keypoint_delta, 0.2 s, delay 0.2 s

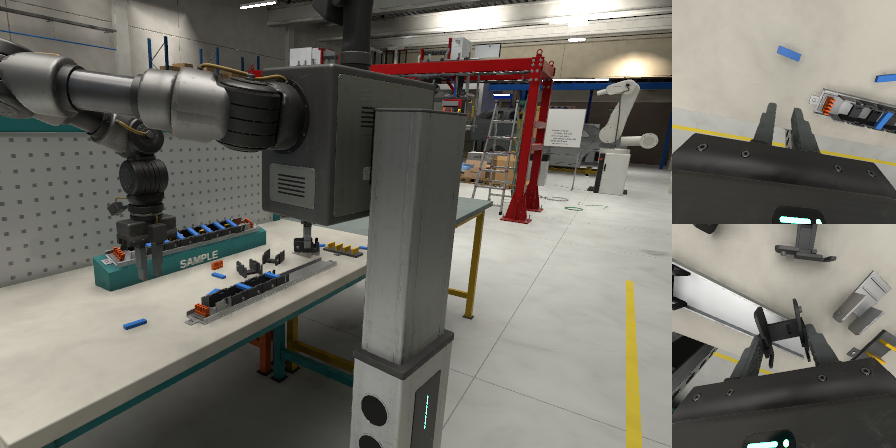R -81 386 1348, 0 100 0, -13 0 99, 57. L -390 331 868, 0 100 0, 56 0 83, 22. Base. Camera 476, 1 23 97, 100 -4 0

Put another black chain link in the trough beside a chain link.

R463500408535501524465501474 L500500500 B500500500
